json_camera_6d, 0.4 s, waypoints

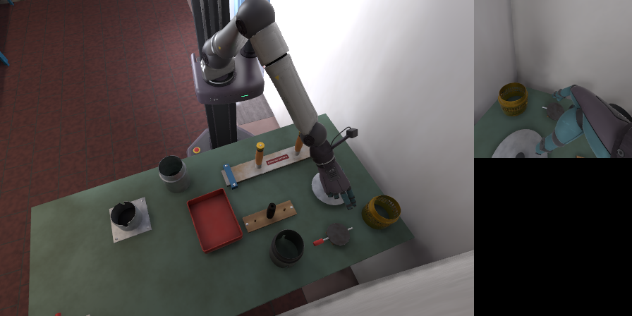R 350 105 881, 42 43 80, 24 80 -55, 96, tips 15 -10 124, 24 103 125, 6 104 125, -10 40 66, -22 39 59. Base. Camera 987, -2 -52 -86
{"arm": {"position": [0.350, 0.105, 0.881], "rotation": [0.877, -0.422, -0.230, 0.238, 0.797, -0.555], "gripper": 0.096, "thumb": [0.015, -0.010, 0.124], "index": [0.024, 0.103, 0.125], "middle": [0.006, 0.104, 0.125], "ring": [-0.010, 0.040, 0.066], "little": [-0.022, 0.039, 0.059]}, "base": [0.000, 0.000, 0.000]}

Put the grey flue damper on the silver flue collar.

{"arm": {"position": [0.359, 0.249, 0.916], "rotation": [0.935, -0.311, 0.169, 0.354, 0.795, -0.493], "gripper": 0.096, "thumb": [0.015, -0.010, 0.124], "index": [0.024, 0.104, 0.125], "middle": [0.007, 0.104, 0.125], "ring": [-0.010, 0.040, 0.066], "little": [-0.022, 0.039, 0.059]}, "base": [0.000, 0.000, 0.000]}
